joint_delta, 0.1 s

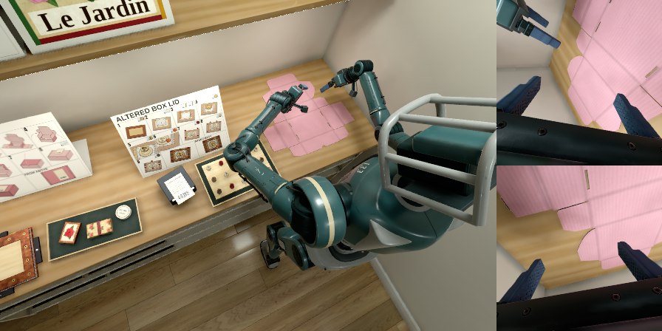R joints 51 9 -8 53 20 -83 -8, 667 -239 123, 34 15 -93, -19 98 9, 110. L joints 61 25 -73 79 73 -36 75, 601 -14 168, 43 -67 -60, -28 53 -80, 110. Torso joints 473. Base. Camera -33 469 1063, 36 -18 -91, -25 -96 9

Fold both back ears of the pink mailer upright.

R500500500499500501500500 L511491487490486468492500 B500500500
